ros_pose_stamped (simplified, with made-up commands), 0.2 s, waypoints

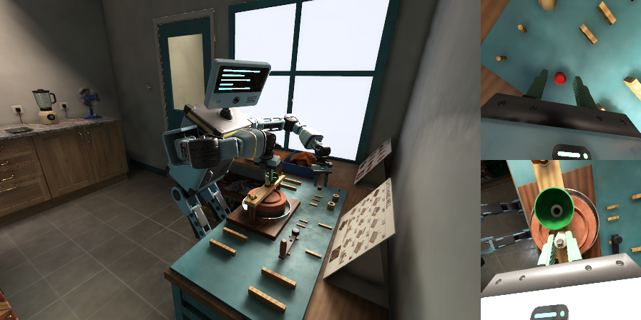R 414 -77 207, 0 25 -97, 100 -1 0, 20. L 585 324 47, 13 -23 -97, -87 -49 0, 49. Base. Camera 800 -944 651, -49 79 -35, 85 53 1
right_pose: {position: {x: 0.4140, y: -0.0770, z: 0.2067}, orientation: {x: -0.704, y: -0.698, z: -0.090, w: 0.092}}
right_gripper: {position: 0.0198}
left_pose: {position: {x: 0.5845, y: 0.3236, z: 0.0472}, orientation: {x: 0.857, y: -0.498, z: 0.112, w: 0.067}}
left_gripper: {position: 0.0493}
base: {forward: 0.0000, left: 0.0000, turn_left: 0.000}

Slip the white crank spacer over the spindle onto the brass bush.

right_pose: {position: {x: 0.4140, y: -0.0770, z: 0.2007}, orientation: {x: -0.705, y: -0.698, z: -0.090, w: 0.092}}
right_gripper: {position: 0.0000}
left_pose: {position: {x: 0.5846, y: 0.3235, z: 0.0470}, orientation: {x: 0.857, y: -0.498, z: 0.112, w: 0.067}}
base: {forward: 0.0000, left: -0.0002, turn_left: 0.000}
